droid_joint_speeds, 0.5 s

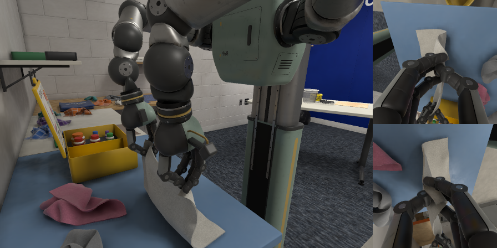R joints 100 4 -116 85 -59 25 -6, 486 53 167, -20 14 -97, -98 -1 20, 0, tips 0 -6 144, 23 -10 142, 0 9 149, -23 -9 142. L joints 109 43 -126 102 -65 23 -32, 481 244 181, -21 -13 -97, 98 0 -21, 0, tips 0 9 144, 23 11 141, 0 -6 148, -23 10 141. Torso joints 771. Base. Camera 676 580 412, -49 -83 -28, -86 51 1

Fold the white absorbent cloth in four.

[-0.11, -0.11, -0.12, -0.31, 0.06, 0.05, -0.17, 1.00, 0.000, 0.000, 0.000, 0.000, 0.000, 0.000, 0.000, 0.000, 0.000, 0.000, 0.000, 0.000, -0.22, -0.10, 0.08, -0.29, 0.02, -0.05, -0.14, 1.00, 0.000, 0.000, 0.000, 0.000, 0.000, 0.000, 0.000, 0.000, 0.000, 0.000, 0.000, 0.000, 0.002, 0.000, 0.000, 0.000]
